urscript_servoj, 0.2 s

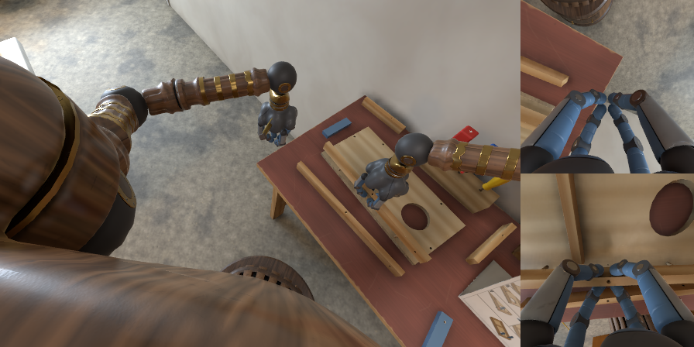R joints 43 86 -125 115 69 -62 -110, 539 -194 77, 0 -3 -100, -99 -16 1, 25, tips 0 -22 178, 21 -2 178, -1 22 177, -21 3 178. L joints 53 58 -97 108 57 -94 8, 604 190 106, 0 0 -100, -66 75 0, 12, tips 0 16 179, 16 0 179, 0 -16 179, -16 0 179. Torso joints 453. Base. Camera 96 26 877, 41 18 -90, 41 -91 0
servoj([0.7567, 1.5075, -2.1864, 2.0117, 1.2069, -1.0860, -1.9246]) # right
rq_move(223) # right
set_thumb([0.000, -0.022, 0.178]) # right
set_index([0.021, -0.002, 0.178]) # right
set_middle([-0.001, 0.022, 0.177]) # right
set_ring([-0.021, 0.003, 0.178]) # right
servoj([0.9177, 1.0090, -1.6977, 1.8827, 0.9965, -1.6331, 0.1399]) # left
rq_move(239) # left
set_thumb([0.000, 0.016, 0.179]) # left
set_index([0.016, 0.000, 0.179]) # left
set_middle([0.000, -0.016, 0.179]) # left
set_ring([-0.016, 0.000, 0.179]) # left
set_torso([0.453])
set_base([0.000, 0.000, 0.0000])

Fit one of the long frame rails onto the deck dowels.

servoj([0.7542, 1.4949, -2.1942, 2.0008, 1.1955, -1.0814, -1.9253]) # right
rq_move(242) # right
set_thumb([-0.001, -0.012, 0.173]) # right
set_index([0.011, 0.007, 0.172]) # right
set_middle([0.007, 0.012, 0.172]) # right
set_ring([-0.008, -0.008, 0.171]) # right
set_index([0.016, 0.000, 0.178]) # left
set_ring([-0.016, 0.000, 0.178]) # left
set_base([0.000, 0.000, 0.0001])
